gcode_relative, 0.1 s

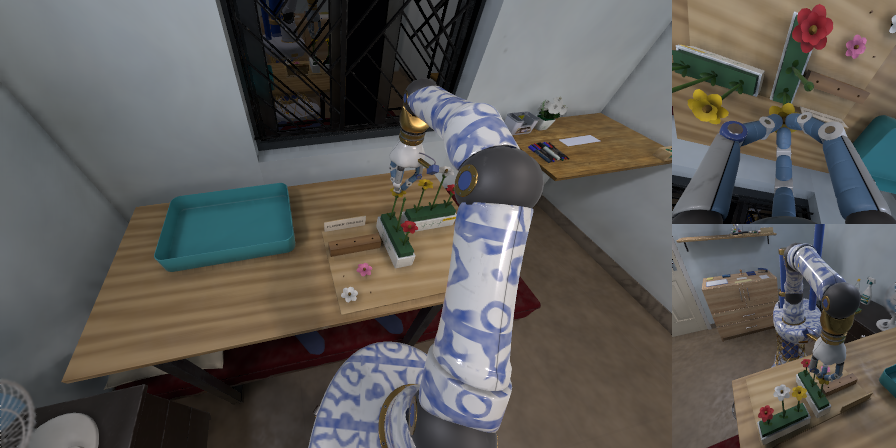R 613 24 225, 0 0 -100, -10 99 0, 6, tips 0 -11 146, 10 5 147, -10 5 147. Base. Camera 18 158 717, 66 6 -75, 9 -100 0

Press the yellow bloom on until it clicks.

G91 G1 X0.9 Y0.9 Z-0.2 A0.0 B0.0 C0.0 S6.6
